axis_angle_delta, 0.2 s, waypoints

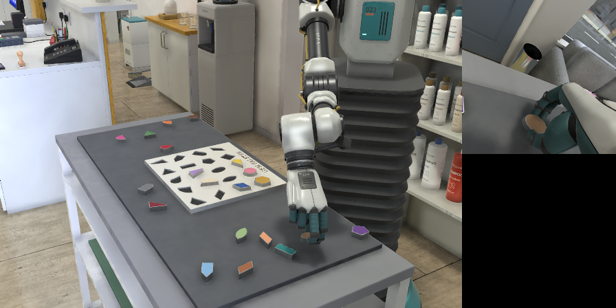R 679 -116 850, 1 0 -100, 94 35 1, 21, tips 15 29 124, 24 65 125, 6 66 125, -10 41 58, -21 40 53. Base. Camera 1567 -83 1426, -89 -21 -41, -23 97 0

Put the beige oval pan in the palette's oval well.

position: -1.5 -1.5 1.2; rotation: -0.03 0.26 0.96 2.1; gripper: 0.6; thumb: 0.1 1.1 -0.3; index: -0.1 -0.6 -0.1; middle: 0.0 -0.6 -0.2; ring: 0.0 0.1 -0.2; little: 0.0 0.1 -0.1
base: 0.0 0.0 0.0
